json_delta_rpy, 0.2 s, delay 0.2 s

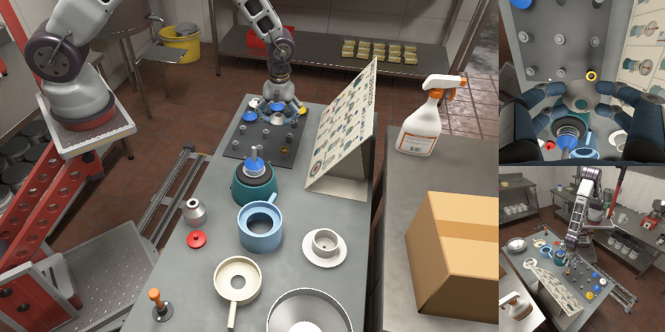R 700 -262 942, 1 0 -100, 71 -71 1, 38, tips 18 -28 131, 18 26 130, -18 27 130, -18 -28 130. Base. Camera 153 -955 1625, 37 60 -71, 83 -55 -3

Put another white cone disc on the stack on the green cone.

{"arm": {"position": {"x": -38.0, "y": -22.6, "z": 22.2}, "grip": 0.18}}
